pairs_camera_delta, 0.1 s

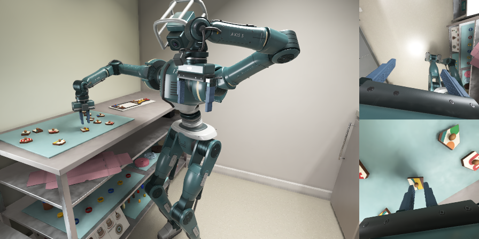R -550 12 1197, -2 95 32, 78 -18 60, 22. L 44 -50 632, -3 95 32, -65 -26 71, 110. Base. Camera 1335, 3 -95 -32

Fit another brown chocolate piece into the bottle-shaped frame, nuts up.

R: position x=-3 y=+8 z=-8 rotation rx=-0.4 ry=-0.6 rz=+0.0 | L: position x=+0 y=+0 z=+0 | base forward=+0 left=+0 turn_left=+0.0
